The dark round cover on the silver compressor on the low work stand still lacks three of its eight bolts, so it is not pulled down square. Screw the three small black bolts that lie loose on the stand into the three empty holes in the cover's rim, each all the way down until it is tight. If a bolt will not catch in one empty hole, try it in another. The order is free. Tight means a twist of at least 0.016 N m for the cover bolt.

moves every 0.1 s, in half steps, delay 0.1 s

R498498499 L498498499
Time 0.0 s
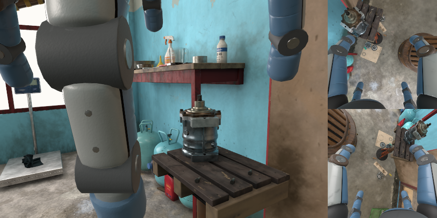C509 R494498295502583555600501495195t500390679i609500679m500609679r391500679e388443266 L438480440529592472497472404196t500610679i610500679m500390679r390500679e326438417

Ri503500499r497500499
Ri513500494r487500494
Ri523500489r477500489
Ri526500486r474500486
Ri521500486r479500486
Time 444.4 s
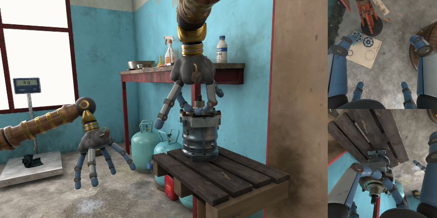C509 R520529413505597525433485572011t500484663i646500658m500515663r354500658e504463291 L438592440529592472497472404196t500610679i610500679m500390679r390500679e326552417

hold
Rm500499500
Rt500505500m500495500
hold
Rt500505500m500495500
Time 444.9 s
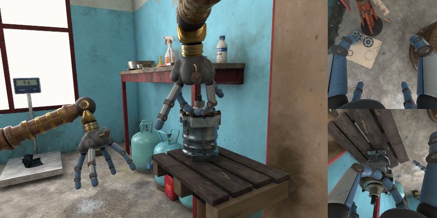C509 R520529413505597525433485572006t500487663i646500658m500513663r354500658e504463291 L438592440529592472497472404196t500610679i610500679m500390679r390500679e326552417

Rt500500499m500495500
Rt500502498i500500501m500496497
Rt500506495i494500505m500492492r504500503
Rt500509493i493500506m500489489r508500507
Ri490500508m500488489r508500506
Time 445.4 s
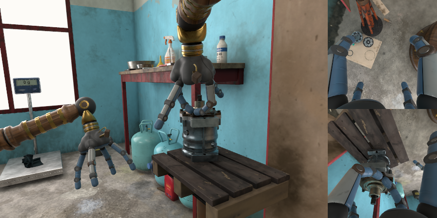C509 R520529413505597525433485572004t500487663i645500659m500511664r355500659e504463291 L438592440529592472497472404196t500610679i610500679m500390679r390500679e326552417

Rt500508494i494500505m500487489r508500506
Ri496500503r508500506
Ri498500501r508500505
Ri498500501r508500505
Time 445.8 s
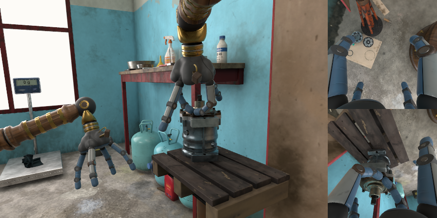C509 R521529413505597525433485572004t500488663i632500669m500512664r365500667e504463291 L438592440529592472497472404196t500610679i610500679m500390679r390500679e326552417

Ri498500501r508500505
Ri495500503r508500505
Ri494500503r508500504
hold
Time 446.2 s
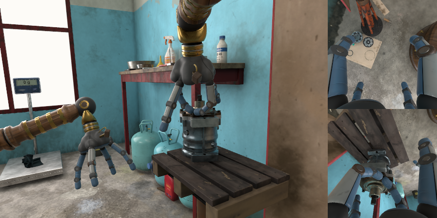C509 R521529413505597525433485572004t500488663i628500671m500512664r375500673e504463291 L438592440529592472497472404196t500610679i610500679m500390679r390500679e326552417

Ri496500502
R497498500500506500500i495500503r504500502
R497498500500516500500e500494506
R497498500499522502500
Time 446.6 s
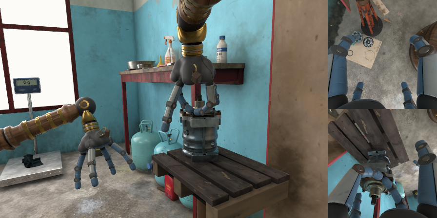C509 R521529413505597525434485573004t500488663i622500675m500512664r382500676e504463291 L438592440529592472497472404196t500610679i610500679m500390679r390500679e326552417

R497498500495522506500
R497498500499522510500
R498498499505522509500
R497498497508522506500
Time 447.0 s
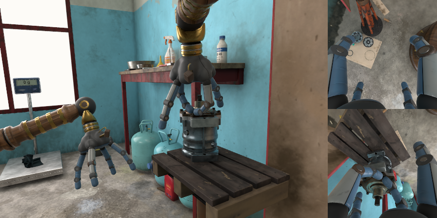C509 R521529413506597523447484583004t500488663i619500676m502512664r384500677e504462293 L438592441529592472497472404196t500610679i610500679m500390679r390500679e326552417

R497498497505524504500t500508494i500500499m497486488
R497498500499524504500
R497498500496520507500i499500500
R497498500498520509500i497500501e498498514
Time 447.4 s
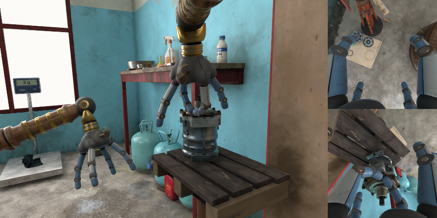C509 R521529413506597525461479590004t500488663i618500676m502512664r384500677e504464292 L438592440529592472497472404196t500610679i610500679m500390679r390500679e326552417

R497498500499522504500
R497498500500518500500
hold
hold
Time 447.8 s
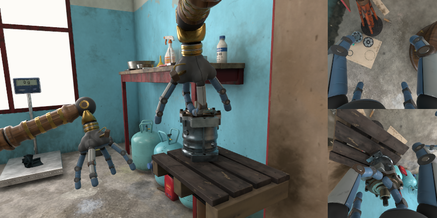C509 R521529413506597522477480595004t500487663i616500677m502511663r384500677e504464294 L438592440529592472497472404196t500610679i610500679m500390679r390500679e326552417

Rt500507495m496488490
Rt500504497m498494495
Rt500499500m501500500
Rm501501500
Rt500498500m501505503
